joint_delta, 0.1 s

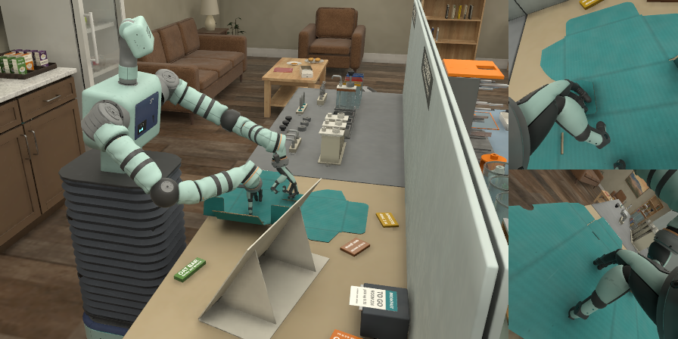R joints 54 26 -45 77 99 -78 -26, 505 -18 13, 1 3 -100, 2 100 3, 81, tips 12 -10 103, 18 89 104, 3 90 105. L joints 62 25 -48 67 76 -85 100, 593 55 22, -27 -47 -84, -84 -32 45, 28, tips 13 -11 91, 13 -66 91, 5 -37 63. Torso joints 227. Base. Camera 909 -1549 878, -23 88 -41, 97 25 -1

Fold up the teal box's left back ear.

R503489489476494495495500t499505500i500500500m502500503 L502504506498517493492503t500500500i499495502m500500500 T499 B500500500
